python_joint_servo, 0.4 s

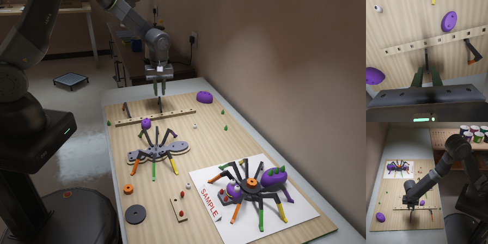R joints -48 47 86 4 46 -68, 446 345 905, -2 5 -100, -92 -40 0, 21. Torso joints 503. Base. Camera 708 -548 1399, -14 81 -57, 98 19 2
arm.servo_j([-0.834, 0.821, 1.495, 0.068, 0.803, -1.193])
arm.gripper.move(0.021)
torso.move(0.503)
base.move(0.000, 0.000, 0.000)

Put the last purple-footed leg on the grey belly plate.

arm.servo_j([-0.833, 0.890, 1.499, 0.073, 0.732, -1.193])
